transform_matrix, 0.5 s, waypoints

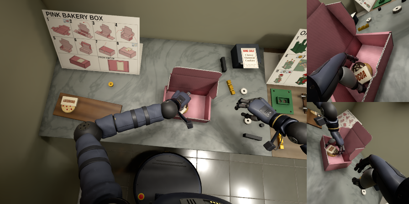R 454 -210 170, 19 18 -97, 71 66 26, 22, tips 15 28 125, 24 65 125, 6 65 125, -10 40 66, -21 40 59. L 488 28 31, 0 0 -100, -80 61 0, 96, tips 15 8 124, 24 -103 125, 6 -102 125, -10 -41 62, -22 -40 56. Base. Camera 245 155 947, 26 1 -97, 10 -100 1
right matrix: -0.683 0.706 0.187 0.454 0.730 0.660 0.178 -0.210 0.002 0.258 -0.966 0.170; gripper: 0.022; thumb: 0.015 0.028 0.125; index: 0.024 0.065 0.125; middle: 0.006 0.065 0.125; ring: -0.010 0.040 0.066; little: -0.021 0.040 0.059
left matrix: -0.605 -0.796 0.001 0.488 -0.796 0.605 0.003 0.028 -0.003 0.001 -1.000 0.031; gripper: 0.096; thumb: 0.015 0.008 0.124; index: 0.024 -0.103 0.125; middle: 0.006 -0.102 0.125; ring: -0.010 -0.041 0.062; little: -0.022 -0.040 0.056
base: 0.000 0.000 0.000

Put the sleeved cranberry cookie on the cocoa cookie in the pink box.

right matrix: -0.683 0.706 0.185 0.454 0.730 0.660 0.177 -0.210 0.003 0.257 -0.966 0.170; gripper: 0.021; index: 0.024 0.065 0.126
left matrix: -0.605 -0.796 0.001 0.483 -0.796 0.605 0.003 0.027 -0.003 0.001 -1.000 0.076; thumb: 0.015 0.010 0.123; index: 0.024 -0.105 0.125; middle: 0.006 -0.104 0.125; ring: -0.010 -0.041 0.066; little: -0.021 -0.040 0.059
